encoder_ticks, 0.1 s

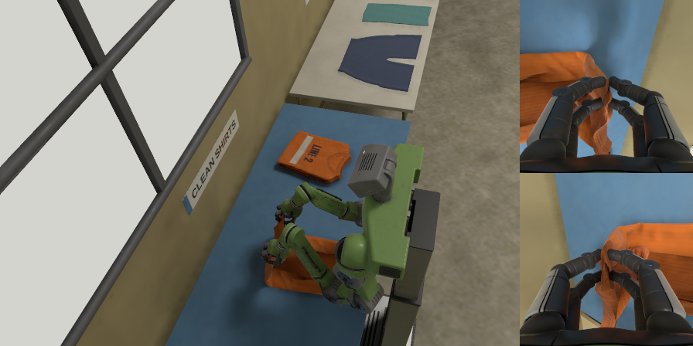R joints -18 -41 82 90 126 130 -36, 467 -105 1024, 47 3 -88, -88 -5 -47, 0, tips 19 -9 144, 18 7 143, -18 9 144, -18 -8 144. L joints -20 -20 54 110 92 165 -60, 457 112 1034, 47 4 -88, 88 5 48, 1, tips 18 9 144, 18 -7 143, -18 -9 143, -18 8 144. Torso joints 716. Base. Camera -28 935 2710, 31 -57 -76, -93 -33 -13
1848,1583,2981,3075,3484,3531,1635,0,19,-9,144,18,7,143,-18,9,144,-18,-8,144,1817,1826,2667,3303,3092,3924,1360,1,18,9,144,18,-7,143,-18,-9,143,-18,8,144,716,0,0,2048

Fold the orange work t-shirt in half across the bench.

1822,1509,2985,3177,3460,3531,1647,0,18,19,126,18,-31,115,-18,-31,115,-18,32,113,1778,1749,2720,3358,3055,3924,1376,0,18,-18,127,18,29,117,-18,30,116,-18,-30,115,716,0,0,2048
